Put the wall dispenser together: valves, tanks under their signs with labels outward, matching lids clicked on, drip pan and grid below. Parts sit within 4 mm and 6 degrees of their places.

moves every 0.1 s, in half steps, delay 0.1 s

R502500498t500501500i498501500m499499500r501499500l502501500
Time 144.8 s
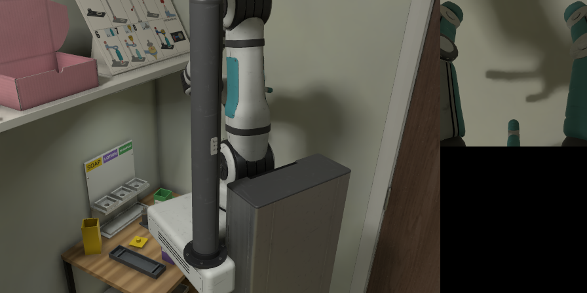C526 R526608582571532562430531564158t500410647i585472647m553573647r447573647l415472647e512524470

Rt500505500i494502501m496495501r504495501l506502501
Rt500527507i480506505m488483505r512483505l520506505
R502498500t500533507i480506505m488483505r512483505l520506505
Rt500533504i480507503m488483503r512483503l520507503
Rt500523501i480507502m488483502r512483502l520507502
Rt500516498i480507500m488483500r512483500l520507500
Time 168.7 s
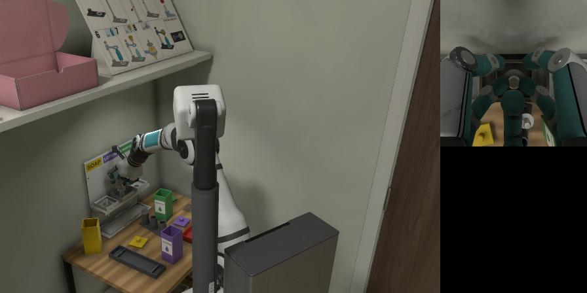C526 R403713599453583528588545515028t500470647i530490647m509511647r512483593l487495647e487622504

R502520498
R502506498
hold
hold
Rm505506500l493498500
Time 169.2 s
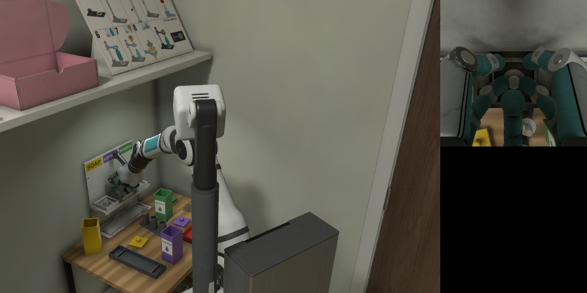C526 R403718599453583528588545515028t500470647i530490647m509511647r512483593l487495647e486623505

Rm505507500l492497500
Rm505507500l492497500
Rl494498500
Rm500501500l498500500
hold
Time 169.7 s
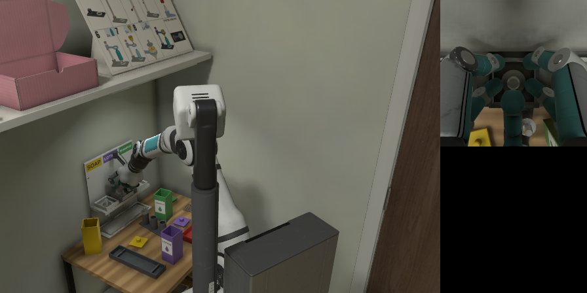C526 R403718599453583528588545515033t500470647i530490647m514518647r512483593l479492647e486623505

Rl501501500
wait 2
R514476493
R529460488500504500500
R551480483500516500500
R568516478502528502500
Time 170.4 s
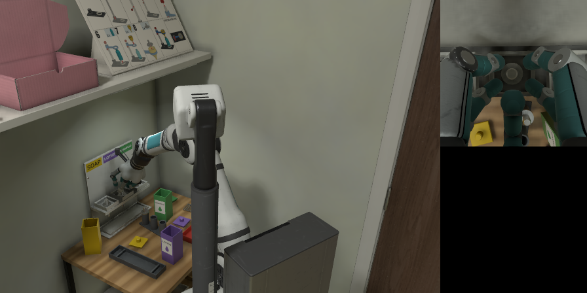C526 R409714597454583531589545510033t500470647i530490647m514518646r512483593l479493647e489619501

R572534479502534502500
R568536480502536502500
R559534484502530500500
R546526488502520500500
R526512493502510500500
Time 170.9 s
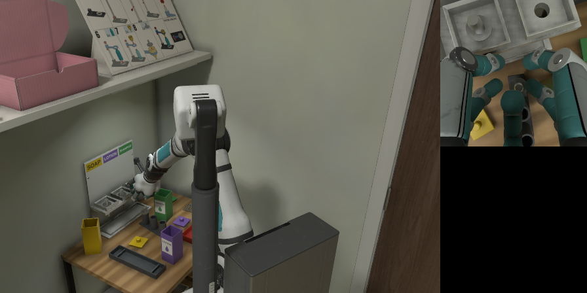C526 R425723593463582544587547487033t500470647i530490647m514518646r512483593l479493647e494614495

R511502496
hold
hold
R502522500
R504546501
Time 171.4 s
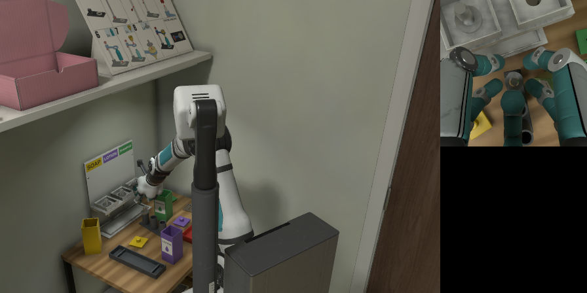C526 R426725593464582545587547486033t500470647i530490647m514518646r512483593l479493647e494615495

R504554501
R502544500500502500500
R502524498
R502506498500500500500
hold
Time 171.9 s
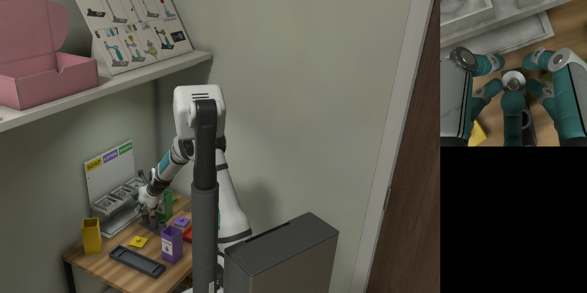C526 R427735593464582545587546485033t500470647i530490647m514518646r512483593l479493647e491618500

hold
Rm495493500l508503500
hold
hold
hold
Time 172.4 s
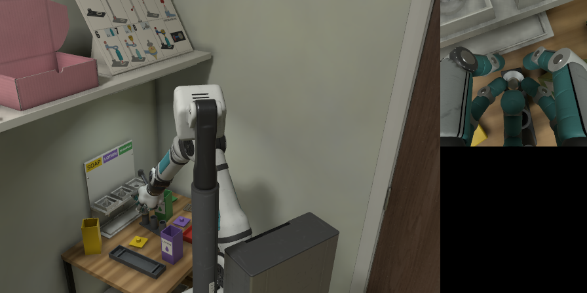C526 R427735593464582545587546485029t500470647i530490647m510513647r512483593l485495647e491618500

Rm498498500
Rm496497499l503501498
Rm495497498l504501498
Rm495496497l505501497
Rm495496497
